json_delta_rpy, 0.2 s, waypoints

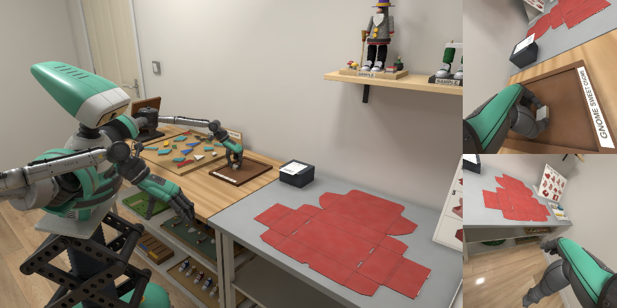R 404 -290 226, 0 0 -100, 100 0 0, 96, tips 15 -12 123, 21 106 124, 4 106 125, -13 107 122, -28 104 102. L 548 448 29, 0 0 -100, -96 29 0, 11, tips 16 -29 124, 16 -65 125, 6 -45 63, -10 -43 56, -22 -42 51. Base. Camera 624 -1036 725, -6 92 -39, 100 5 -3

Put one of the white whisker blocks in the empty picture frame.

{"right": {"position": {"x": -0.2, "y": -0.1, "z": -0.1}}, "left": {"position": {"x": 0.3, "y": 0.6, "z": -2.1}, "rotation": {"roll": 0.2, "pitch": 0.4, "yaw": 0.1}, "grip": 0.00, "thumb": {"thumb_x": 1.2, "thumb_y": -10.2, "thumb_z": -2.7}, "index": {"index_x": 0.7, "index_y": 9.8, "index_z": -2.6}, "middle": {"middle_x": 0.0, "middle_y": 0.0, "middle_z": -0.1}, "ring": {"ring_x": -0.3, "ring_y": 0.6, "ring_z": 0.1}, "little": {"little_x": 0.6, "little_y": 0.6, "little_z": 0.1}}}
